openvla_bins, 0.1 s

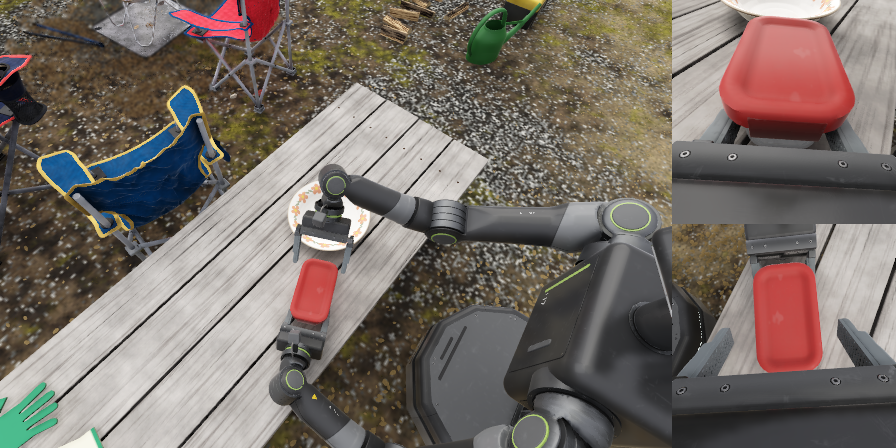R -39 94 906, -17 92 36, -98 -21 7, 110. L -66 226 963, 19 -60 78, 97 21 -7, 78. Camera 1455, 4 -48 -88

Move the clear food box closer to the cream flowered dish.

128 128 128 128 128 128 255 128 129 130 128 128 128 162
